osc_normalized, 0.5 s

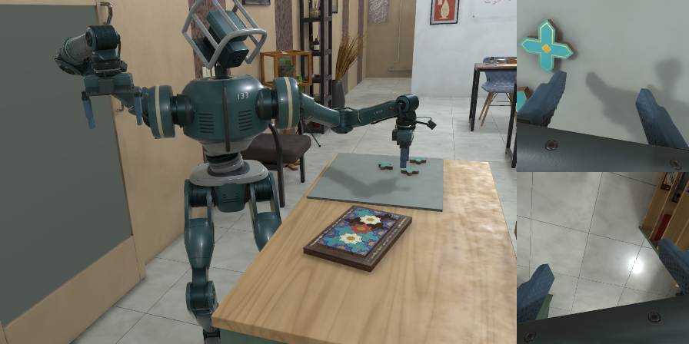R 412 -290 1153, 0 0 -100, 0 100 0, 110. L 120 626 879, 1 1 -100, 87 -49 0, 74. Base. Camera 1574 -29 1384, -94 8 -32, 10 99 -5

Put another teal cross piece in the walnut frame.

[0.000, 0.000, 0.000, 0.000, 0.000, 0.000, -1.00, -0.310, 0.264, -0.112, 0.000, 0.003, 0.058, -0.35, 0.000, 0.000, 0.000]
